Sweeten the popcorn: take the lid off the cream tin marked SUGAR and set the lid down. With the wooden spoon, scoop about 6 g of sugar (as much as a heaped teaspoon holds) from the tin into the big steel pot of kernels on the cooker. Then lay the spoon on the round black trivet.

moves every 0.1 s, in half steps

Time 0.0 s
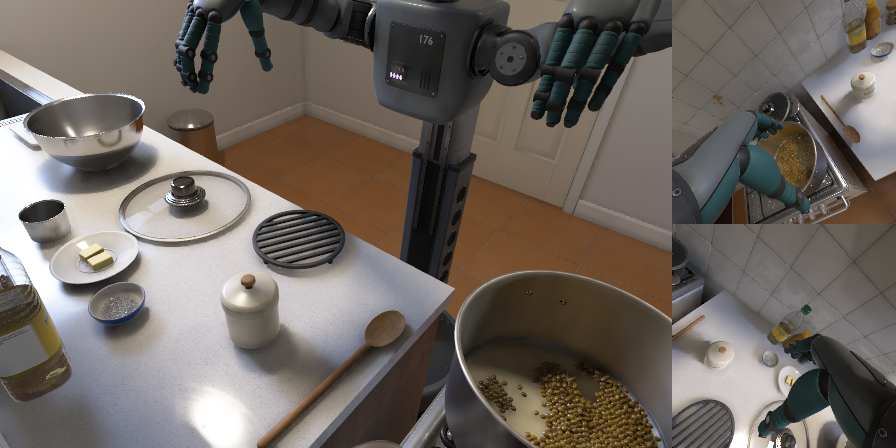C536 R465552410500600500435500424096t515488623i521606624m504606625r487607622l472604602e459536484 L563545374500600500565500576096t515512623i521394624m504394625r487393622l472396602e629530421

R500500504 L500498504
R502512495500498500500t500506501i500494501m500494500r500494500l500496502
R503528479500496500500t500511501i500489501m500488500r500488500l500491504
R504544463498494501500t500511501i500488501m500488500r500488500
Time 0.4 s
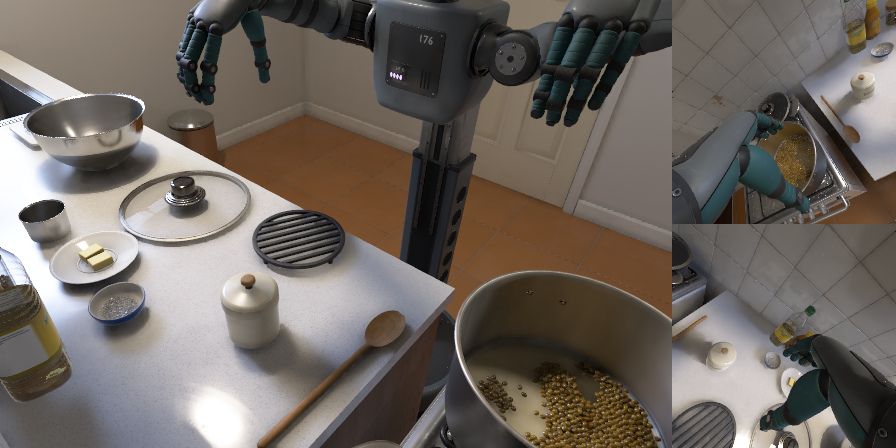C536 R466557406500600500437500422086t515496624i521597626m504598625r487598622l472598605e460538483 L563545375500600500565500576096t515512623i521394624m504394625r487393622l472396602e629530421

R507554453498492501500t500512500i500488500m500488500r500488500
R507558448498490501500t500512500i500489500m500488500r500488500l501495503
R508558446498488501500t500512500i500489500m500488500r500488500l501491503
R508560446498488501500t500513500i500489500m500488500r500488500l501487503
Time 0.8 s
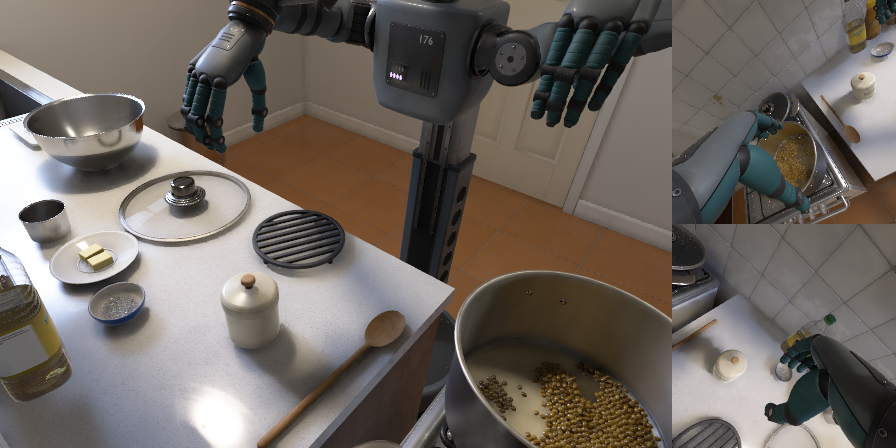C536 R467570393500600500443500418058t515510624i521583626m504583625r488583622l473589609e462544476 L563545374500600500565500576096t515512623i521394624m504394625r487393622l472396602e629530421

R508560446496488502500t500504500i500498500m500499500r500495500l500490501
R508560447496486502500t501517498i500492499m500496499r500496500l500492500
R508560447496486502500t500501500i500496500m500496500r500497500l500498500
R507562450497488499500t500502500m500495500l500497500
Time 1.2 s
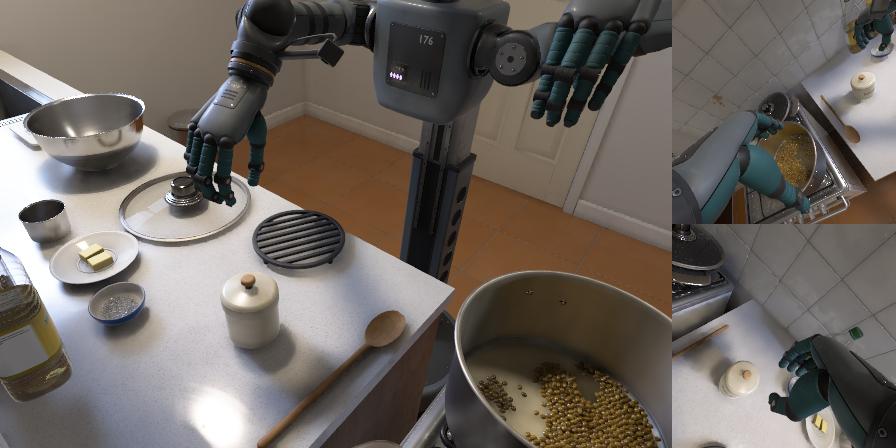C536 R469583381499600499452498412041t515520624i521575625m504577625r488577622l473580609e468550469 L563545374500600500565500576096t515512623i521394624m504394625r487393622l472396602e629530421

R506566455498488501500t500502500i500498500m500499500
R504566463496488502500t501518496i500491498m500497499
R504562471496490502500t500499500i500500499m500499500l500499500e526520479 L500500504
R503554483498492501500i500502501e520510486
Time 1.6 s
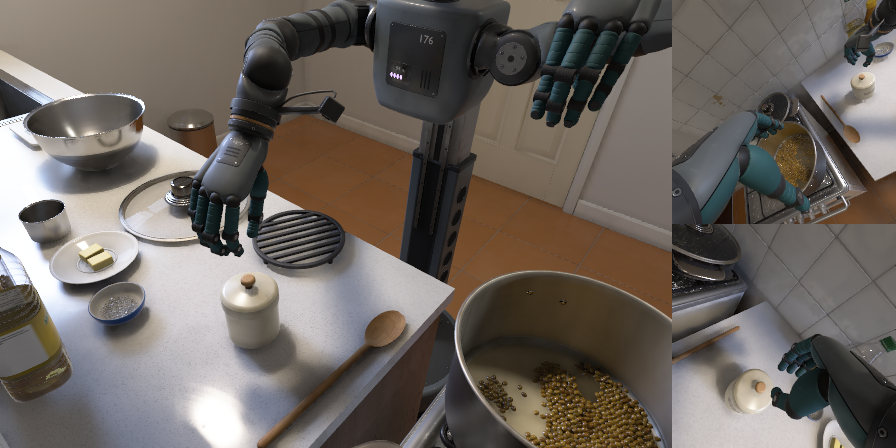C536 R470597372498600498459497409032t516526623i521572624m504575625r488576622l473578609e474556464 L563545374500600500565500576096t515512623i521394624m504394625r487393622l472396602e629530421

R501540493i500505501
R500526500497498499500
hold
hold
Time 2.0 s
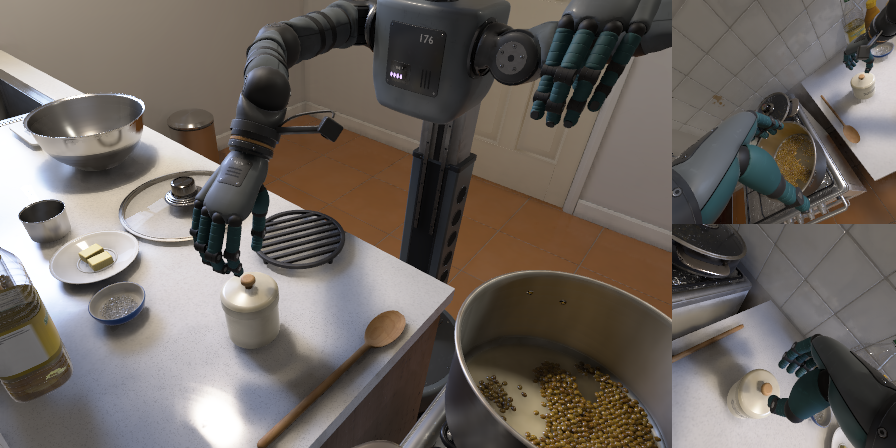C536 R470602371499600497461497408041t515519624i521575625m504576625r488576622l473578609e474558463 L563545374500600500565500576096t515512623i521394624m504394625r487393622l472396602e629530421

hold
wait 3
R502498508
R501498511
hold
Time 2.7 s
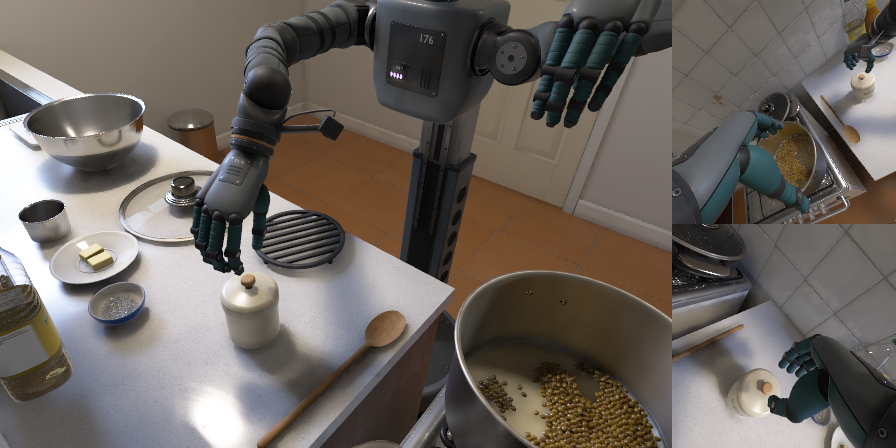C536 R470602372499600497461496408041t515519624i521575625m504576625r488576622l473578609e474558464 L563545374500600500565500576096t515512623i521394624m504394625r487393622l472396602e629530421

hold
hold
R504522505t500505500i500496500m500496500r500495500l500496500
R504546505m500495500l500495500
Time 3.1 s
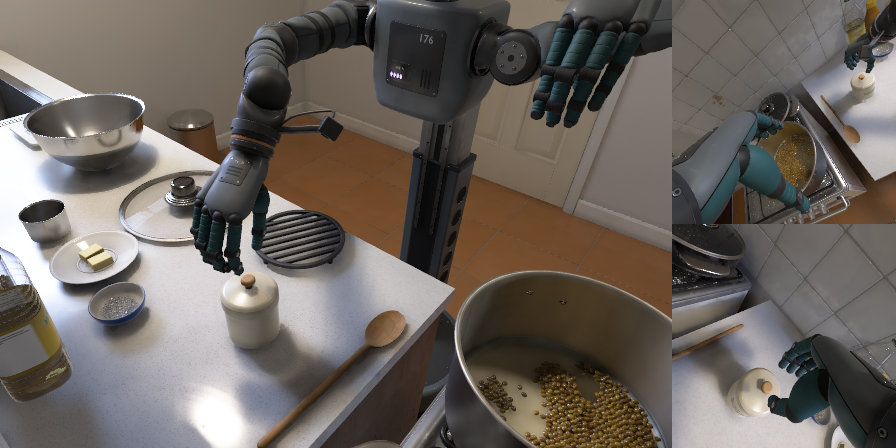C536 R470604372499600497461496408040t515519624i521574625m504575625r488575622l473577609e473559464 L563545374500600500565500576096t515512623i521394624m504394625r487393622l472396602e629530421

R503552505i500496500m500495500r500495500
R500542504t500508499i500496500m500498500l500498500
R500524504t500501500i500499500m500499500
Rt500506499i500497500m500498500
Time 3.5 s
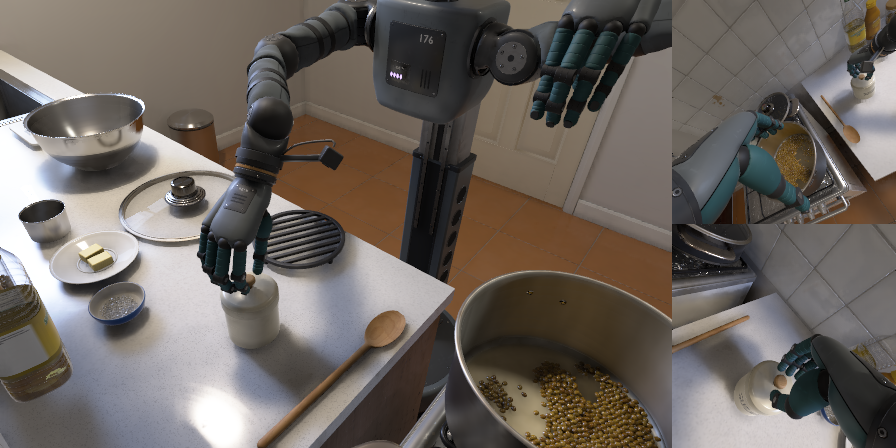C536 R471613372499600497461497408028t515527624i521569625m504570625r488570622l472573609e474563464 L563545374500600500565500576096t515512623i521394624m504394625r487393622l472396602e629530421

Rt500497501i500501500m500499500
hold
Rt500499501i500498500m500498500r500497500l500497500
Rt500507500i500491500m500492500r500491500l500492500
Rt500513500i500489500m500488500r500488500l500488500
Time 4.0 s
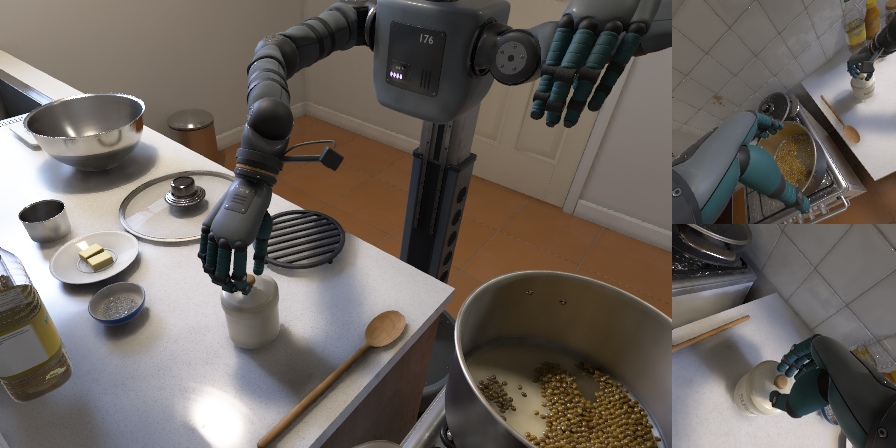C536 R471613372499600497461497408025t515527625i521566625m504567625r488567622l472570609e474563464 L563545374500600500565500576096t515512623i521394624m504394625r487393622l472396602e629530421

Rt500505500i500496500m500498500r500494500l500494500
Rt500507498i500498499m500500499r500497500l500496500
Rt502517492i499493496m500497497
Rt503524490i499488495m500494497
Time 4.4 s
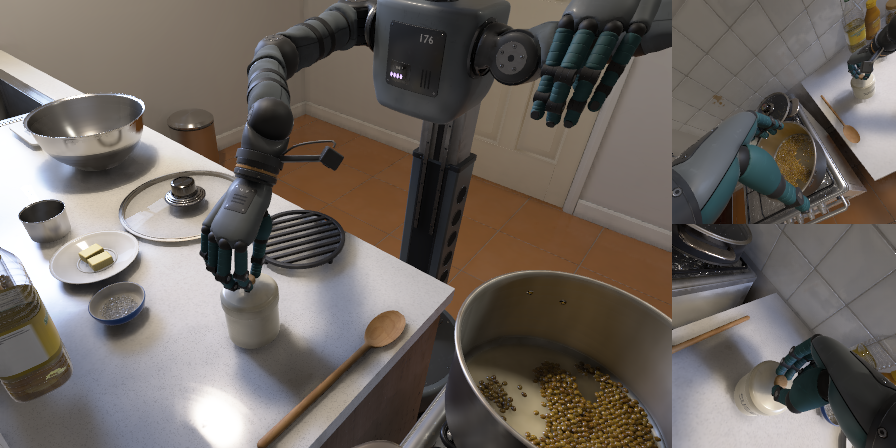C536 R471613372499600497461497408013t515534624i521562625m504563625r488560622l472562609e474563464 L563545374500600500565500576096t515512623i521394624m504394625r487393622l472396602e629530421

Rt502517493i500491496m500496498
Rt501515495i500489497m501494498r500498500l500498500
Rm501493498
hold
hold
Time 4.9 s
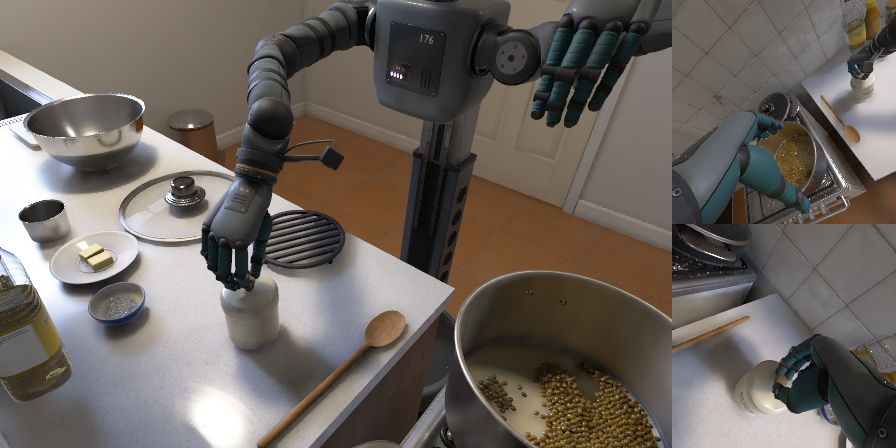C536 R471613372499600497461496408010t516536623i522561625m504563625r488558622l472560609e474563464 L563545374500600500565500576096t515512623i521394624m504394625r487393622l472396602e629530421

hold
R501482506
R503464507
R521450512500498500500t501516494i499490497m500492497r500499500l500499500
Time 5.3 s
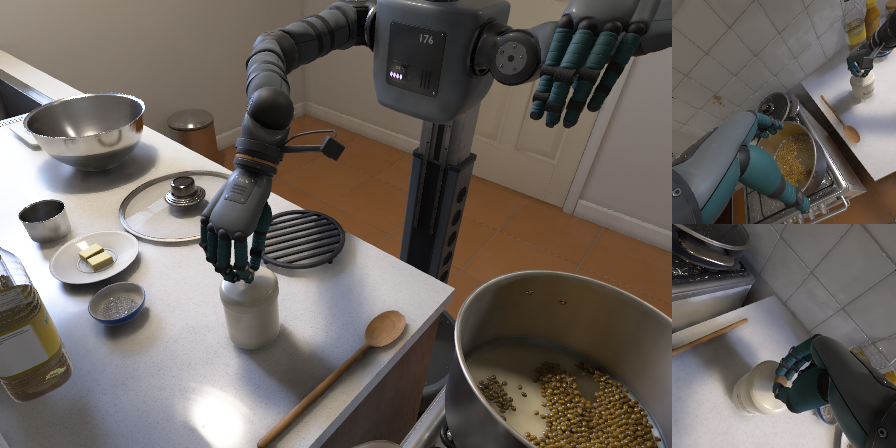C536 R471608372499600497461497408010t516537623i521560625m504562625r488558622l472560609e473561464 L563545374500600500565500576096t515512623i521394624m504394625r487393622l472396602e629530421

R544448519500494500500
R569468525500490500500
R587496530500486500500
R588528532500486500500t501520493i499488496m501491497r500499500
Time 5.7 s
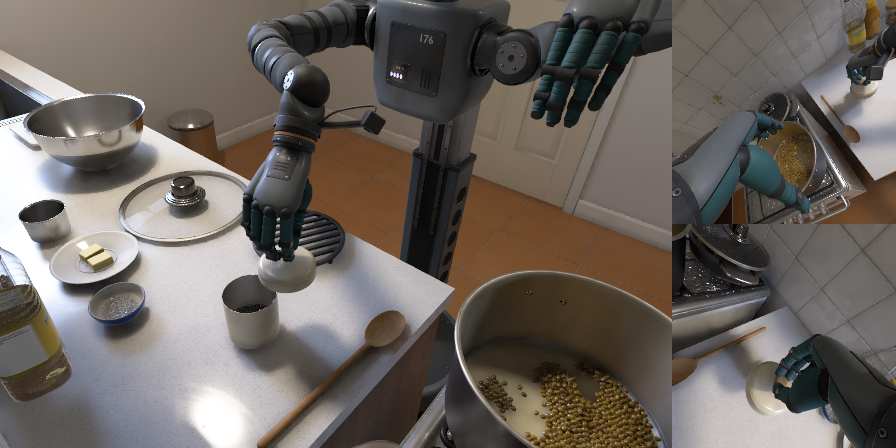C536 R487604377499600496469496405009t516536623i521560625m504562625r488557622l472559609e471558466 L564545374500600500565500576096t515512623i521394624m504394625r487393622l472396602e629530421

R580552529500488500500t501522491i499487495m501491496
R567572524502490499500t502525489i499485494m501490495
R553580519502492499500t501521491i499487495m501490496
R535578514500494500500t501516494i499491496m501491496
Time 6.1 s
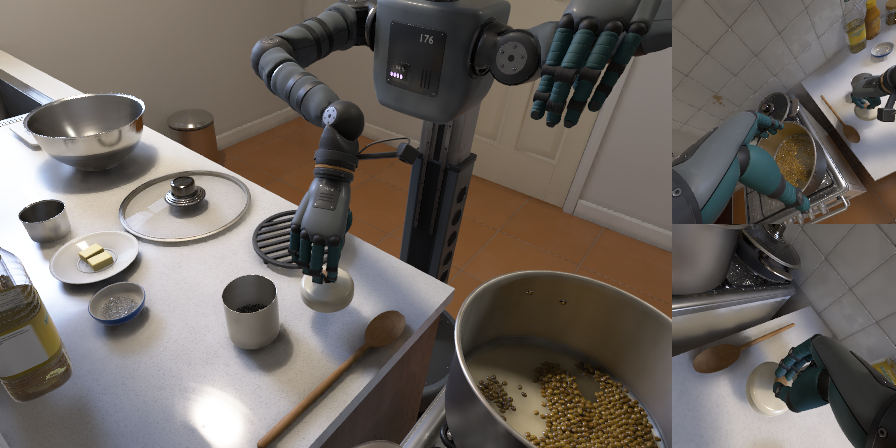C536 R501620382499600497475497403008t515538623i522558624m504562625r488556622l472559609e472564466 L563545374500600500565500576096t515512623i521394624m504394625r487393622l472396602e629530421

R520566510499496498500t501515494i499492497
R508550507
R502534504t501516494i499492497m500490496l501499500
R500518504t502511495i499494498m500498500r500501500l501500500
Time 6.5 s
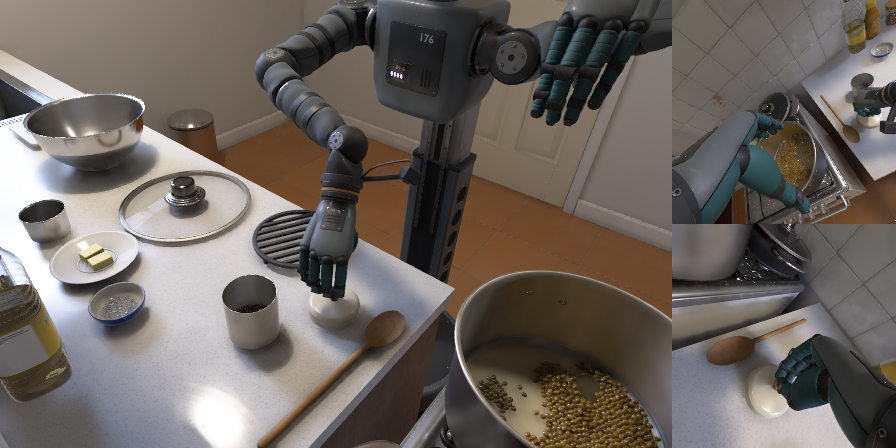C536 R503628382500600496477496403000t515546620i521555623m505554622r488556622l472558609e473570465 L564544375500600500565500576096t515512623i521394624m504394625r487393622l472396602e629530421

Rt503513495i499492498
Rt503515493i500491496m500499500
Rt504517492i500489496m500498500
R497514504r500501500l499501500
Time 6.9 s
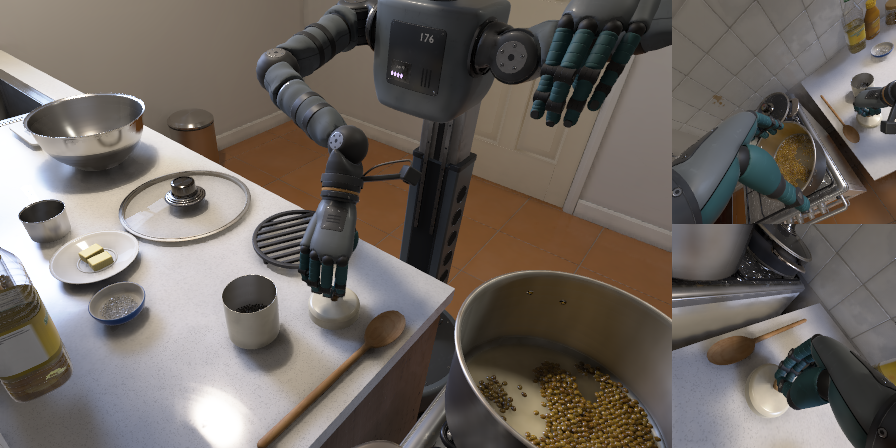C536 R503628382500600496477496403000t515547620i521554623m505554622r488557622l473559609e473570465 L563545375500600500565500576096t515512623i521394624m504394625r487393622l472396602e629530421

R497498504t502500501i499504502m499510504r499512503l498511502
R497478504t500470507i501528505m499534506r499531503l497528500
R497458504t499447504i501542502m500547503r500545499l498536496
R500452504t500445501i500540499m500539500l501532492
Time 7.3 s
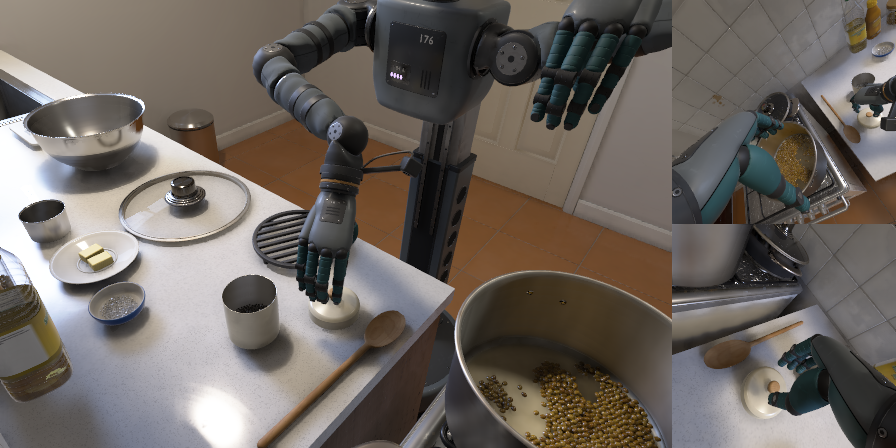C536 R502622382500600497476497403063t515511627i522587628m504591627r487594624l470591609e472568465 L563545374500600500565500576096t515512623i521394624m504394625r487393622l472396602e629530421

R501468506i499527496m500523498r501520497l501517494
Rr500508498l502509495
Rt500496499
Rm500501499
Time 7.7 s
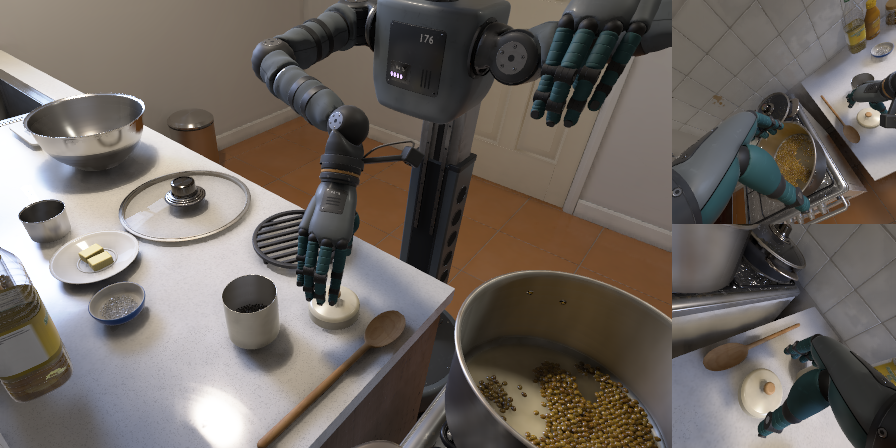C536 R503620382500600497476497403096t515488623i521604625m504606626r487607621l472601604e472565465 L563545374500600500565500576096t515512623i521394624m504394625r487393622l472396602e629530421

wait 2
Lm500501500
Li498500500m500515500r500508501l500501501
Li496500500m500547485r500538496l502520507
Li495500500m501555465r502563471l505552498
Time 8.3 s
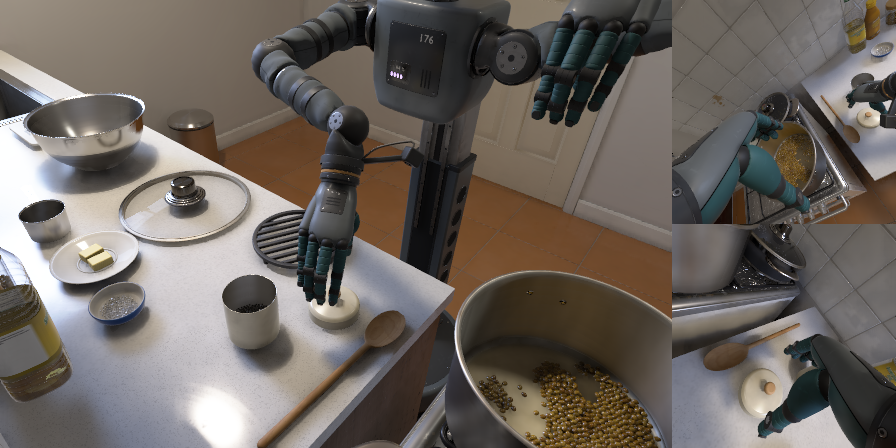C536 R503620382500600497476497403096t515488623i521604625m504607625r487607621l473601604e472565465 L563545374500600500565500576093t515512623i519394624m504414624r487406623l472400605e629530421

Lm502542453r502554450l507563471
Li498500500m502518464r502527451l505542452
Lr501505472
Lr501500491l500500482
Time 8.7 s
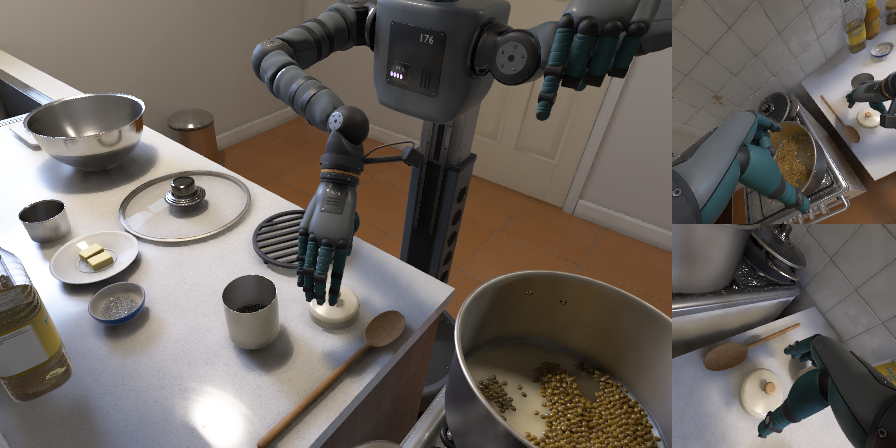C536 R503620382500600497476497403096t515488623i521604625m504607625r487607621l473601604e472565465 L563545374500600500565500576072t515512623i516395624m506456576r490460569l478462565e629530421

hold
R500492504 L500516509t500495501i500505501m500500499r500500499l501499498
R497478508 L500546520t500489501i500511501
R494466511497502499500 L503572530t500488501i500511501
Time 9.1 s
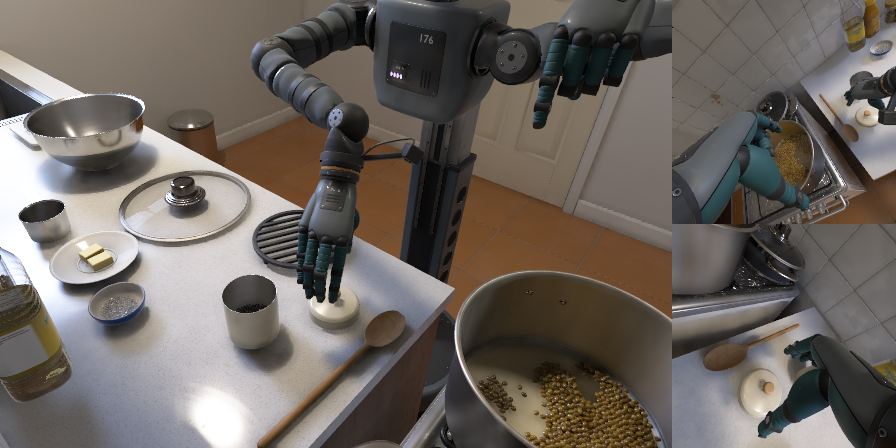C536 R502618383500600497476497403096t515488623i521604625m504607625r487607621l473601604e471564466 L563549376500600500565500576064t515507624i516401625m506456574r490460567l479461560e631535420

R489458519495504494500 L502590537t500489499i499512496
R485460525491506486500 L495598536t500489494i500513488
R482466528489508481500 L486600531t500488486i501514483e469646457
R481472529490508478500 L475602523t500489484i501511487e464626475
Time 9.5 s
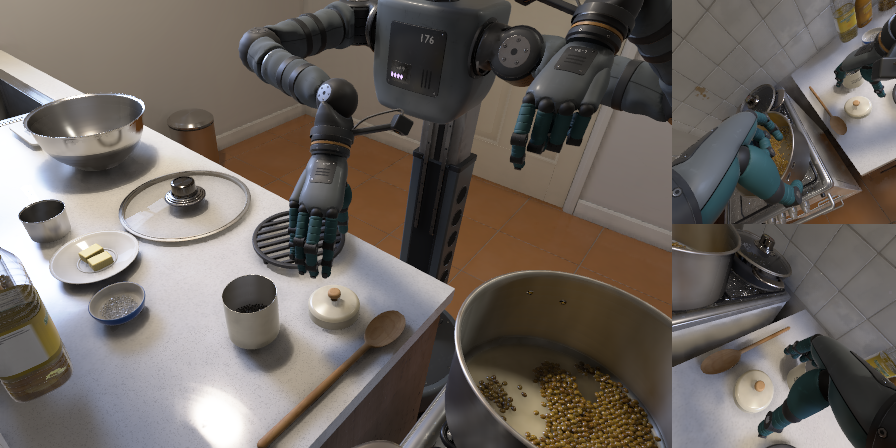C536 R500610387508599490472493404096t515488623i521604625m504607625r487607621l473601604e464562472 L562570383499600500565501576038t515491619i516419614m506456574r490460566l479461560e629563412

R479478530490508478500 L468600513t501491488i501510494e472594493
R481484529488510479500 L457590498t501489494i501510499
R480488527489510481500 L443580483t501490498i501506500e489514494
R478490524489508481500 L437564470500496500500t500496499i500504499e466514479
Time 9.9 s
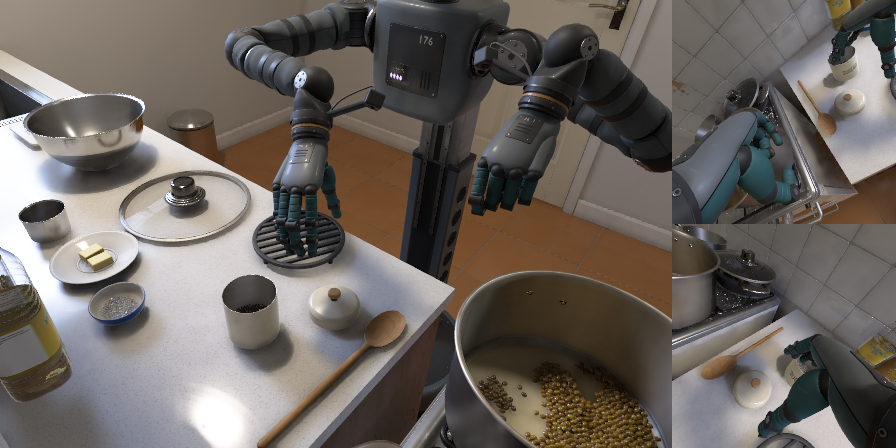C536 R496606392522596481464490407096t515488623i521604625m504607625r487607621l473601604e456565481 L552591382500600501565499576019t517478607i517431608m506456574r490460566l479461560e625577410

R478496519490508483500 L437542461498488501500t500499500
R480498518491508485500 L436528457498484501500i500501500
R480498518490506483500 L432520450499476503500t501498500
R475500518489508481500 L424514443497468504500t500499499i500503499r500500499
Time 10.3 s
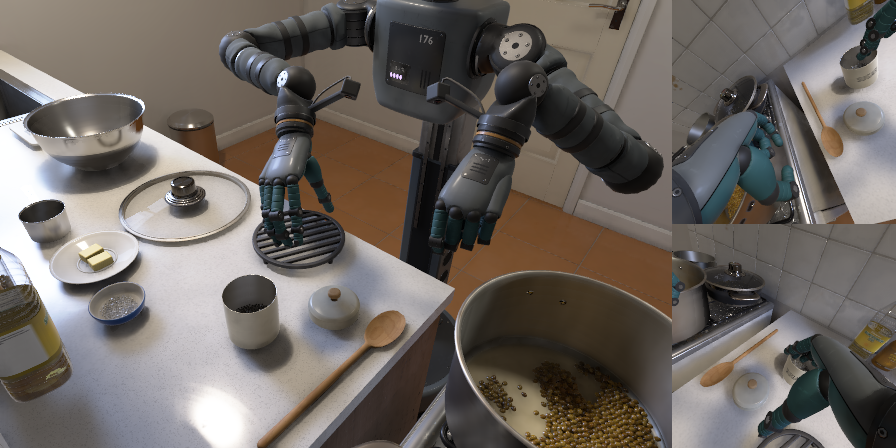C536 R492605395533590472457488410096t515488623i521604625m504607625r487607621l473601604e452569490 L538599372499600501555500584017t517477607i517432608m506456574r490460566l479461560e609583403

R471502518488510479500 L422510442496464502500t500499500i500501500
R470504516488508479500 L427506444498464501500t500498499i500502499
R470506512488508479500 L436506448496462502500t500498500i500499500
R471510509488510479500 L443506454497462504500i500499500
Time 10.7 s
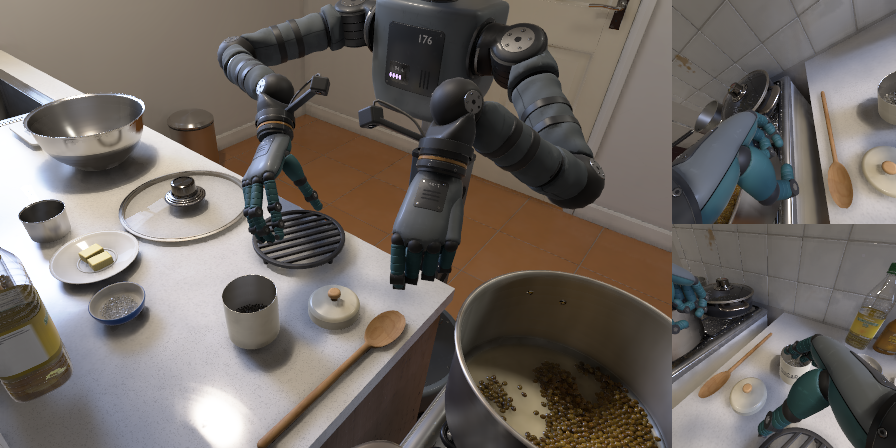C536 R485605397545581462449488415096t515488623i521604625m504607625r487607621l473601604e449574499 L522601359499600499531501595014t517474606i517434607m506456574r490460566l479461560e587586398

R470512507488510479500 L452508463497462504500
R468512506489508481500 L459512469496462502500
R466514503489508481500 L464516475498462501500
R465518501488510479500 L469518481499462503500
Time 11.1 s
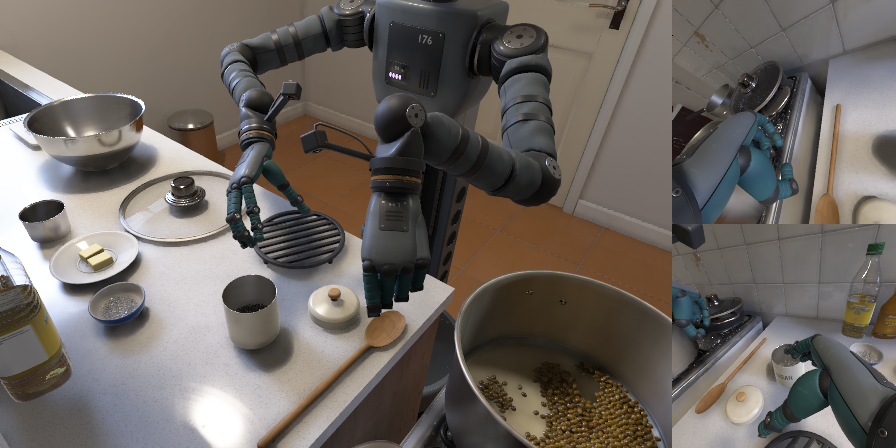C536 R478608398553570452442489419096t515488623i521604625m504607625r487607621l473601604e448579506 L512604352498600498503502600014t517474606i517433607m506456574r490460566l479461560e572585398

R466520498488510479500 L474522488497462504500
R467520496486510480500 L481524491497464504500
R468520493486510480500 L485528496499464503500
R469524490488510479500 L487532501498464501500
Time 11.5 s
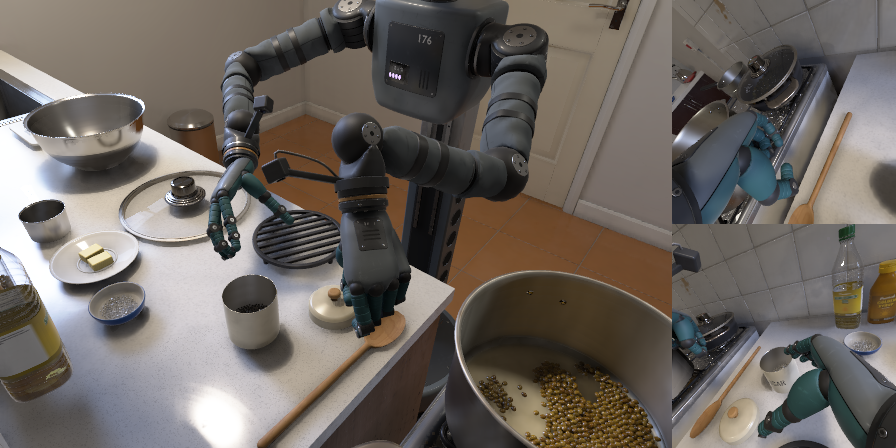C536 R471612396559555441434491425096t515488623i521604625m504607625r487607621l473601604e450584509 L507610349496600497475502597014t517474606i517433607m506456574r490460566l479461560e561585401

R467524487488508479500 L492534506498464501500
R469526486489508481500 L494536507499462503500
R471524485489510481500 L498540510499462503500
R474526483489510481500 L499540512498464501500
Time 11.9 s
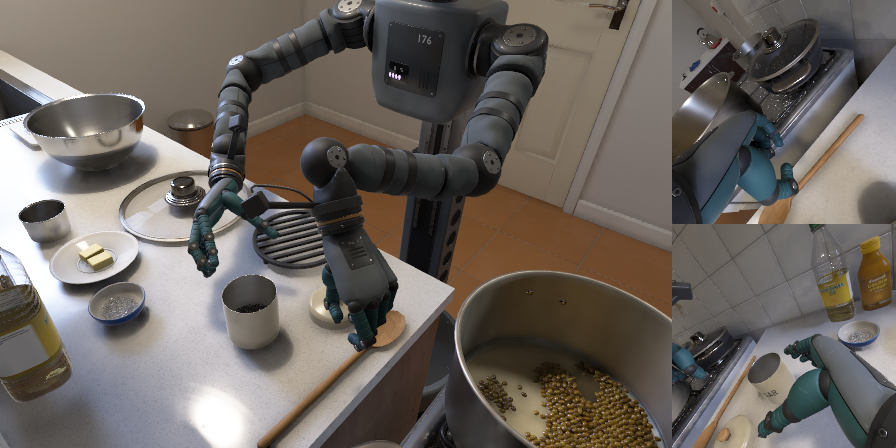C536 R464617392563540434429496430096t515488623i521604625m504607625r487607621l473601604e451585506 L505618350496600495448502586014t517474606i517433607m506456574r490460566l479461560e553586405

R476524482490510483500 L501542513498466501500
R483520483491508485500 L501540511499468503500
R493518481492506488500 L502540510499472503500
R500516480 L503536507498478501500
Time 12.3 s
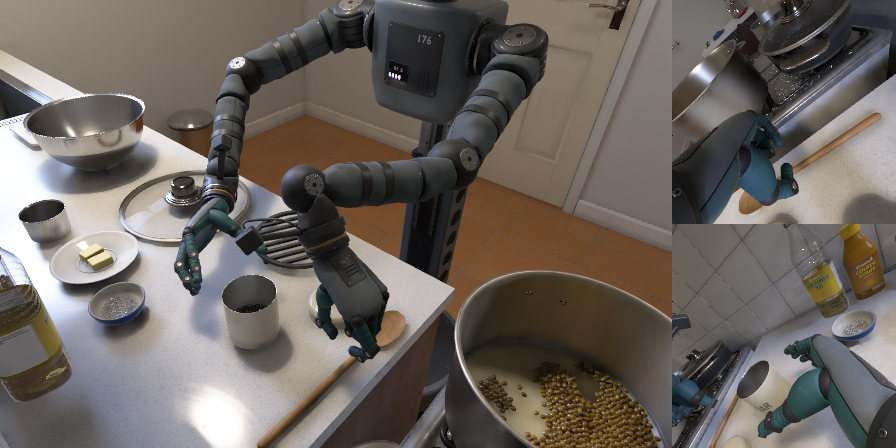C536 R459622387563528427424499434096t515488623i521604625m504607625r487607621l473601604e452584499 L504627352497600493429503571014t517474606i517433607m506456574r490460566l479461560e546586409

R503510488499502498500 L504524505500488500500
hold
hold
hold
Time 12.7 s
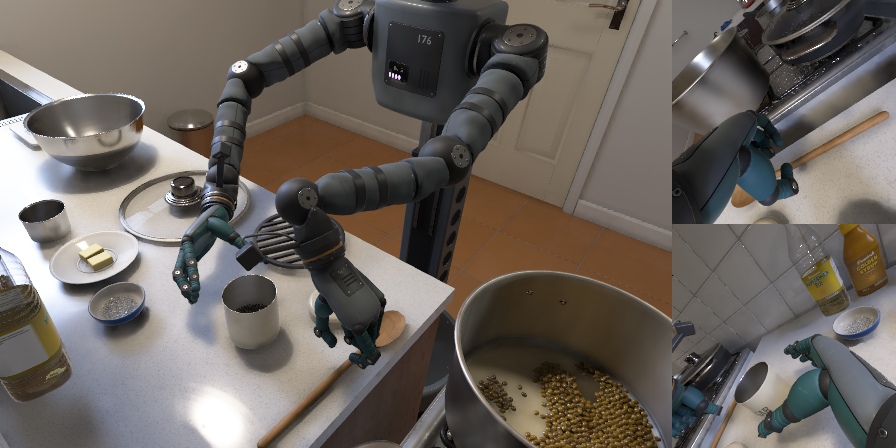C536 R459623385563527427424500435096t515488623i521604625m504607625r487607621l473601604e453585497 L504630352497600493426503567014t517474606i517433607m506456574r490460566l479461560e544585410

L504498505
R505500502
R506500499
hold
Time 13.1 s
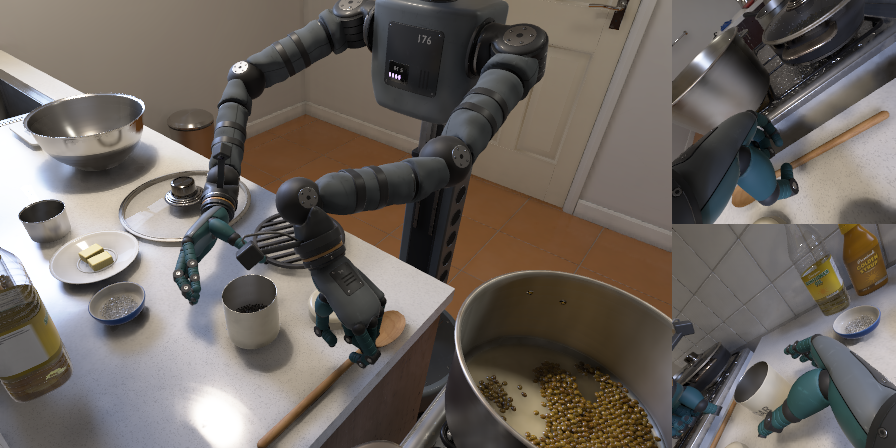C536 R459623385563527427424500435096t515488623i521604625m504607625r487607621l473601604e454585496 L505630352497600493426503567014t517474606i517433607m506456574r490460566l479461560e544585410

hold
hold
R518504487 L504516503501500502500
R534512469 L504534503503500501500
R544516457 L504542503
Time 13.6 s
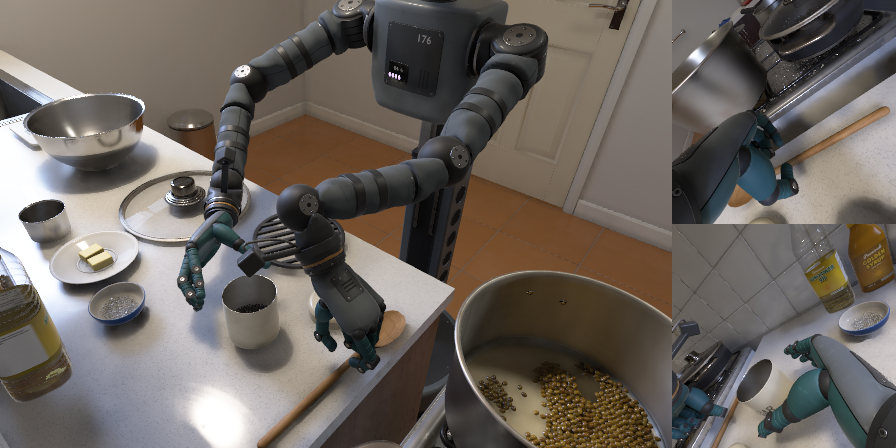C536 R462625381563527427424500435096t515488623i521604625m504607625r487607621l473601604e456587493 L504634352497600494426502567014t517474606i517433607m506456574r490460566l479461560e544586411

R542516458 L504538503
R536512463500500500500 L504530505
R529508473 L504520505
R518502487 L504510505
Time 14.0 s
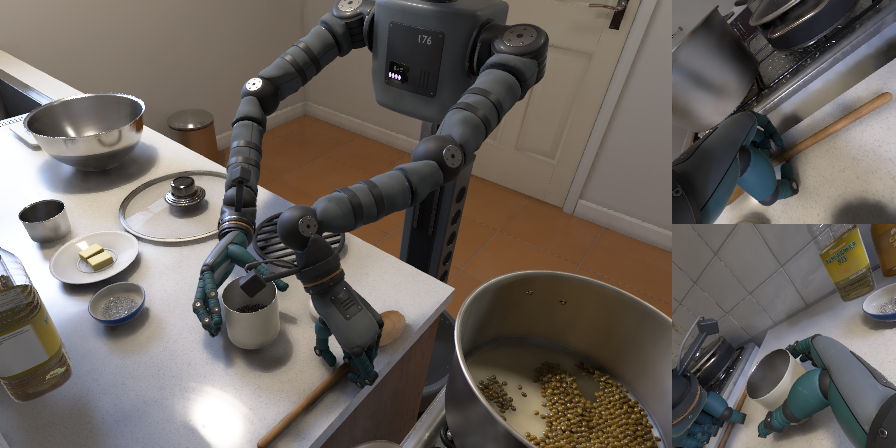C536 R469628373563527427424500435096t515488623i521604625m504607625r487607621l473601604e463589484 L504641352497600494426502567014t517474606i517433607m506456574r490460566l479461560e542586413

hold
hold
hold
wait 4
R505496506
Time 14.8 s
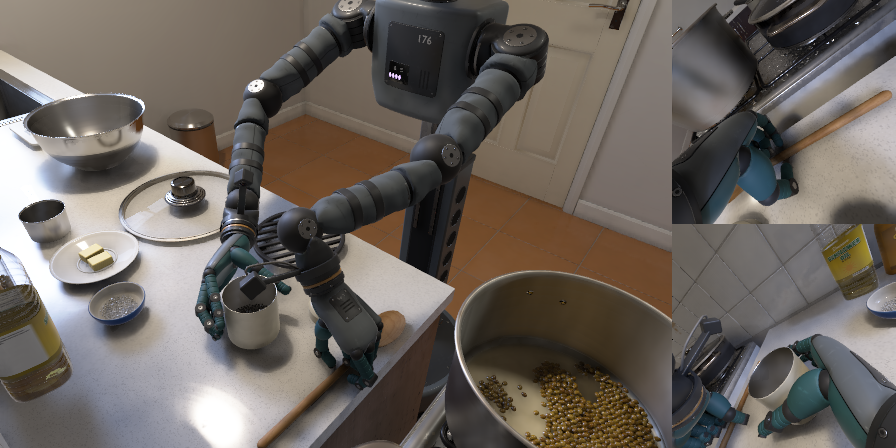C536 R470628372563527427424500435096t515488623i521604625m504607625r487607621l473601604e463590483 L504642352497600494426502567014t517474606i517433607m506456574r490460566l479461560e541586413

hold
R504498505
hold
Rt500501500i500498500m500498500r500497500l500497501 Lt500499500i500501500
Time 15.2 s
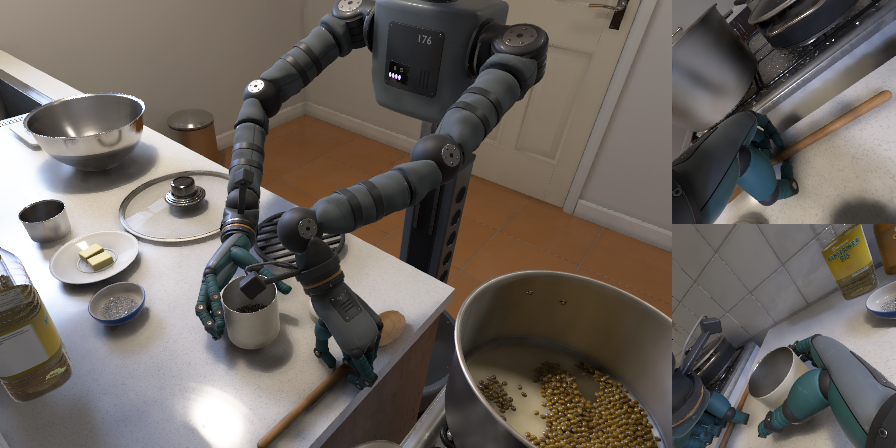C536 R470628372563527427424500435096t515488623i521604625m504607625r487607621l473601604e463590484 L504642352497600494426502567014t517474606i517433607m506456574r490460566l479461560e541586413

Rt500507501i500493500m500492500r500492500l500493503 Lt501495500i501505500
Rt500512501i500489500m500487500r500487500l500489505
Rt500515501i500503499m500487500r500487500l499495502 Li500505500
Rt500513500m500487500r500487500l499495501 Li500505500
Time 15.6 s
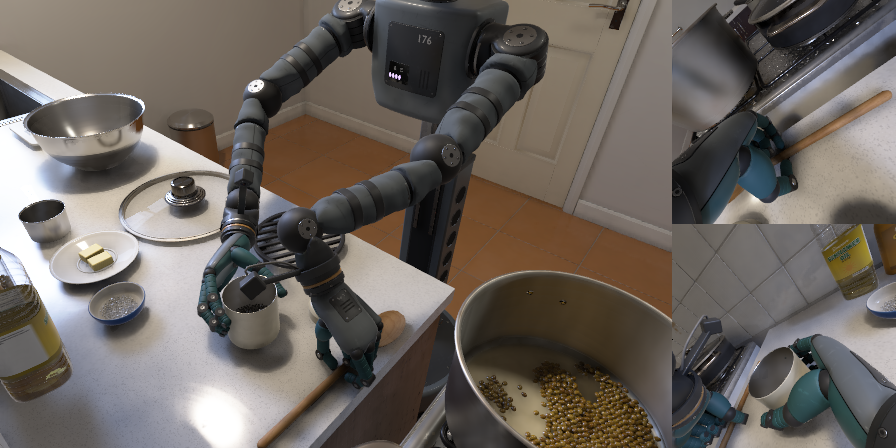C536 R470628372563527427424500435081t515499624i521596626m504595625r487595621l473590609e463590484 L504642352497600494426502567007t518469606i518437607m506456574r490460566l479461560e541586413

Rt500502500i500499500m500500501r500499500l500502499 Lt500499500i500505500
Rt500511501i500485501m500499500r501497501 Lt500498500i501505500
Rt501525500i500480501m500497500r501496501 Lt500497500i501505500
Rt501533498i500482500m500492499l500501500 Lt500496500i501505500
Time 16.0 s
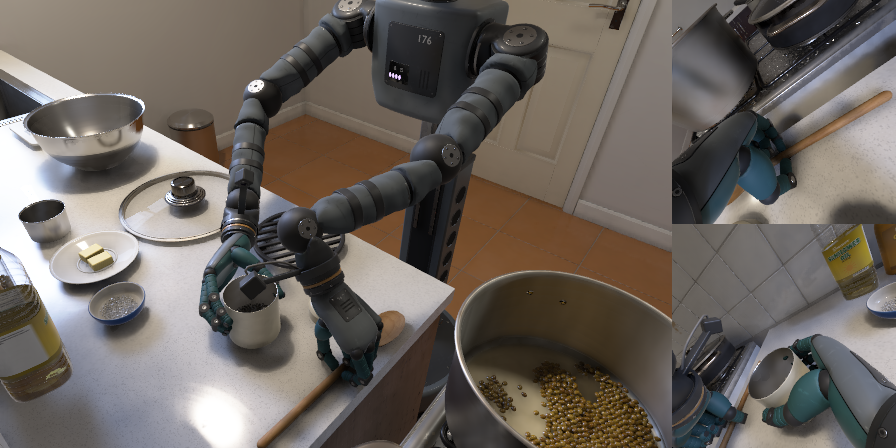C536 R470628372563527427424500435075t516503625i521592626m504593625r487593622l473591608e463590484 L504642352497600494426502567002t518467606i519443608m506456574r490460566l479461560e541586413

Rt501531498 Lt500499499i500502499
Rt501533497i500482500m500490500l500497501 Lt501491495i502509494m500500498r500500498l500500498
Lt502483490i503515489m500500497r500500497
Lt503480488i504518487m500500497r500500497l500500497
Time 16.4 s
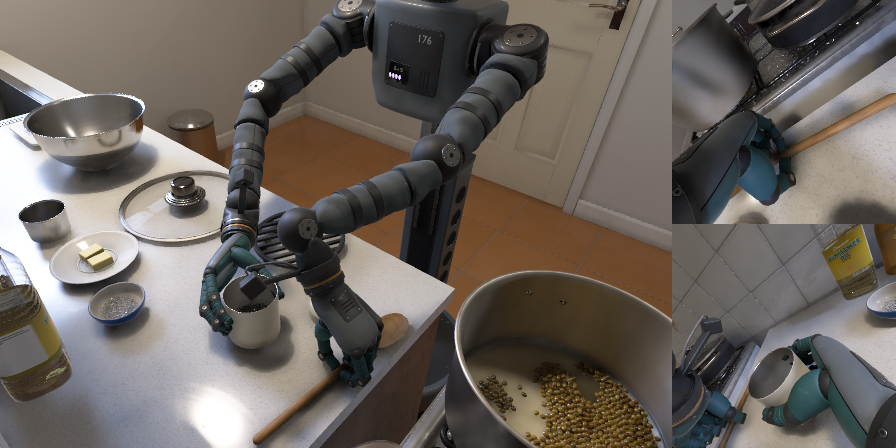C536 R470628372563527427424500435074t516503625i521591626m504592625r488593622l473589609e463590484 L504642352497600494426501567000t518465605i520445607m506456572r490460564l479461558e541586413

Rr500495500 Lm500500497r500500497
Lt503480489i504519487m500500497r500500497l501499498
Lm500500497r500500497l501499498
Lm500500497r500500497l501499498
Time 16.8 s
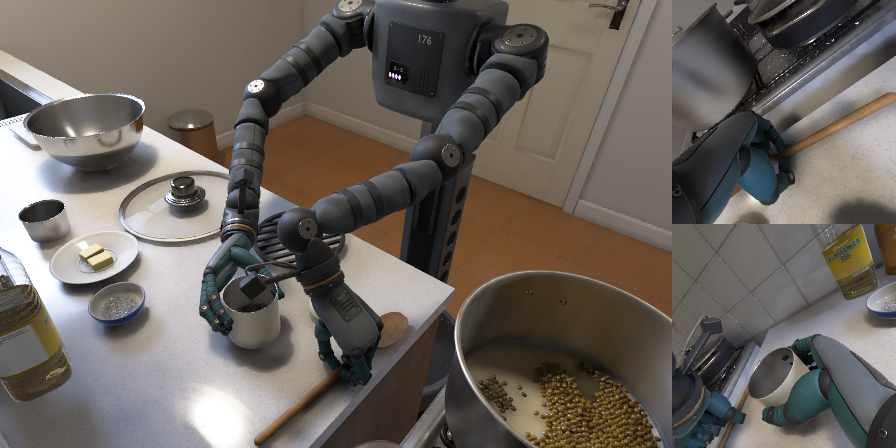C536 R470628372563527427424500435074t516503625i521591626m504592626r487593622l473589609e463590484 L504642352497600494426502567000t517464605i519445607m506456569r490460561l479460555e541586413

hold
Lm500500497r500499497l500500498
R503494505 L503490505
R503488505 L499472507m500500497l500500498
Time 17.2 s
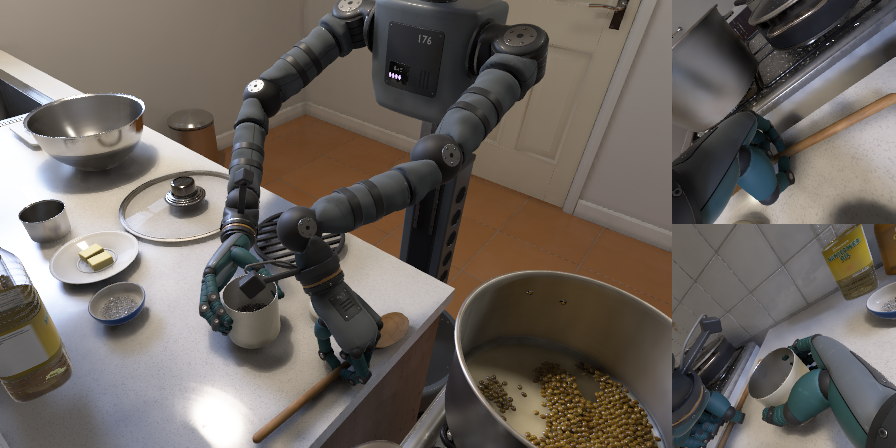C536 R470628372563527427424500435074t516503625i521591626m504592626r487593622l473589609e463590484 L504641352497600494426502567000t517464605i519445607m506456565r490459558l479459553e541586413

R503478507498498501500 L491452509501504502500
R503472507496498502500 L482434513501514502500m500499498r499499499l500499498
R502468510495498504500 L475426516501524502500
R502470510494498507500 L469426519502530504500e507484486
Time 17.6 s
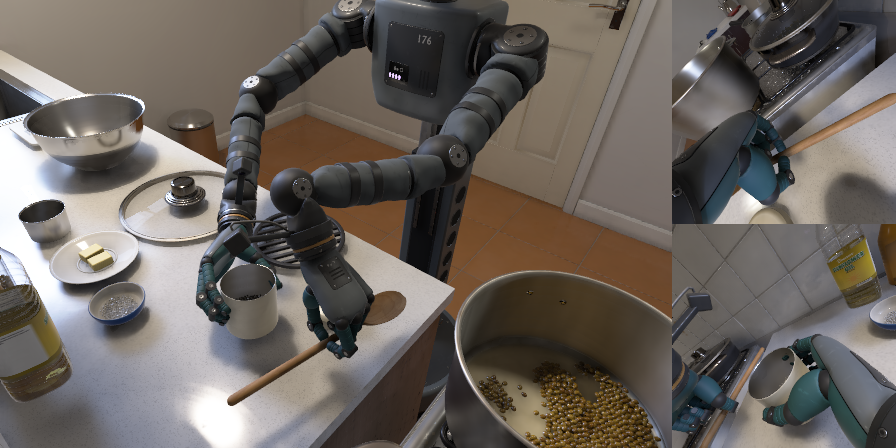C536 R470622373563527427425497434074t515503625i521591626m504592626r487593622l473589609e461589486 L499627354495600495435500576000t517464605i519445607m506455563r490459556l478458551e543585411

R503472512491496509500 L466430518502534504500r500498499e505480487
R501474513490494511500 L466436518502536504500e500482491
R500472513488494512500 L466440518502536504500e497482495
R500474513488494512500 L468444522502536504500e499482494
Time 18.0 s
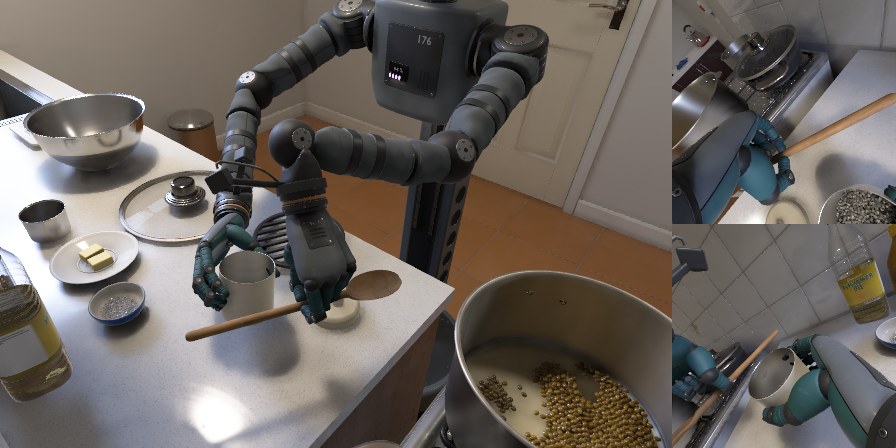C536 R469617375564527428429485432074t515503625i521591626m504592626r487593622l473589609e459587488 L490613358491600499458498591000t517464605i519445607m506455563r490457556l478458551e545582408

R500476513488494512500 L469448523502536504500
R500478513488494512500 L469448523502536504500
R498480514488494512500 L472450524502536504500
R498480514488494512500 L473454528503536505500
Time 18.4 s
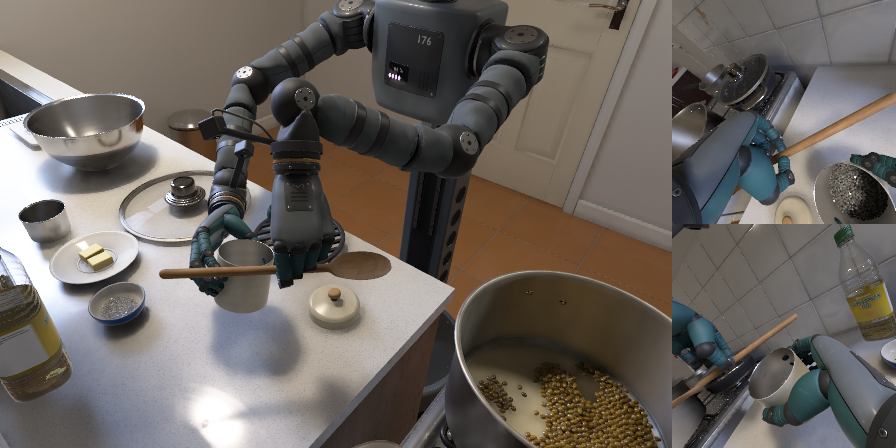C536 R468613377565526428434472430074t515503625i521591626m504592626r487593622l473589609e457585490 L483602363489599503484496599000t517464605i519445607m506455563r490457556l478458551e545579407

R499480516489494514500 L477458531503536505500
R499482516489494514500 L478458533502536504500
R498484514488494512500 L478460533502536504500e503478492
R498484514488494512500 L481464535502536504500e509474487
